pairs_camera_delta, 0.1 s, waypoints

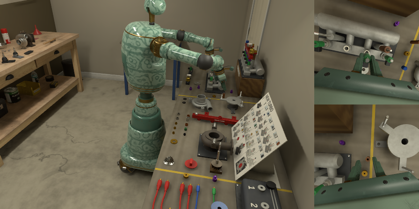R 480 -122 1717, 36 80 48, 3 50 -86, 34. L 439 -289 1908, 24 86 45, -22 50 -84, 20. Base. Camera 851, 0 -86 -50

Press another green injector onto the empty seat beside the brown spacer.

R: position x=+1 y=+12 z=+6 rotation rx=+0.0 ry=+0.2 rz=-0.2 | L: position x=+1 y=+15 z=+3 rotation rx=-0.1 ry=+0.4 rz=-0.2 grip=-20 | base forward=+0 left=+0 turn_left=+0.0
